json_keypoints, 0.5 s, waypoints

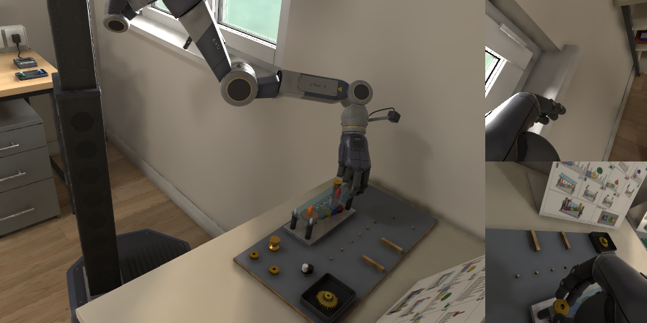R 488 -503 91, 0 0 -100, -43 -90 0, 14, tips 14 33 124, 24 62 125, 6 62 125, -9 40 58, -21 41 53. L 315 178 252, -16 6 -98, -93 34 17, 96, tips 15 12 123, 21 -106 124, 4 -106 125, -13 -107 122, -28 -104 102. Base. Camera -163 -1142 671, 39 76 -53, 91 -41 8
{"right": {"points": [488.1, -503.5, 210.8, 495.7, -487.6, 90.9, 480.9, -518.6, 90.8], "thumb": [14.0, 32.9, 123.8], "index": [24.1, 62.3, 124.6], "middle": [6.1, 62.2, 124.6], "ring": [-9.5, 40.1, 58.0], "little": [-21.4, 40.6, 52.6]}, "left": {"points": [335.0, 171.0, 370.6, 261.7, 197.6, 262.5, 369.0, 158.4, 242.3], "thumb": [15.0, 12.1, 123.1], "index": [21.1, -105.7, 124.2], "middle": [4.0, -106.2, 125.3], "ring": [-12.5, -106.9, 121.6], "little": [-28.1, -104.4, 102.2]}, "base": [0.0, 0.0, 0.000]}

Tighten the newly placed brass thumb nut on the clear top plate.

{"right": {"points": [487.9, -505.8, 212.5, 484.1, -485.3, 92.7, 490.9, -524.3, 92.3], "thumb": [14.4, 30.1, 123.9], "index": [24.0, 63.9, 124.6], "middle": [6.1, 64.4, 124.6], "ring": [-9.5, 40.0, 59.4], "little": [-21.3, 40.3, 54.1]}, "left": {"points": [334.0, 170.8, 371.0, 260.6, 197.4, 262.9, 367.9, 158.2, 242.7]}}
